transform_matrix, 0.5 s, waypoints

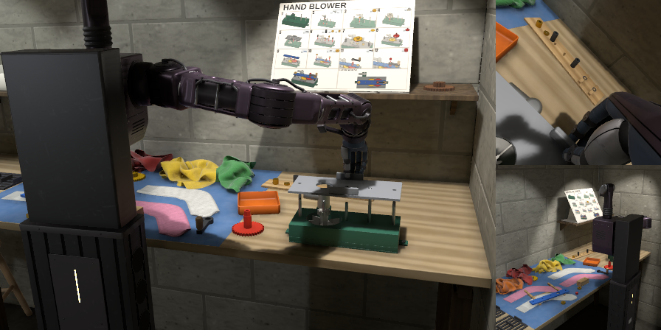R 220 -586 156, -15 2 -99, 99 2 -15, 1, tips 13 32 104, 17 45 105, 3 45 105, -10 44 101, -22 42 91. Base. Camera -1067 -665 579, 92 25 -29, 25 -97 -4
matrix: -0.013 0.989 -0.145 0.220 1.000 0.016 0.017 -0.586 0.019 -0.145 -0.989 0.156; gripper: 0.001; thumb: 0.013 0.032 0.104; index: 0.017 0.045 0.105; middle: 0.003 0.045 0.105; ring: -0.010 0.044 0.101; little: -0.022 0.042 0.091
base: 0.000 0.000 0.000

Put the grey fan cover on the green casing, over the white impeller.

matrix: -0.013 0.989 -0.149 0.220 1.000 0.016 0.017 -0.586 0.019 -0.149 -0.989 0.125; gripper: 0.000; thumb: 0.014 0.064 0.086; index: 0.016 0.024 0.094; middle: 0.004 0.042 0.104; ring: -0.010 0.040 0.099; little: -0.022 0.041 0.091
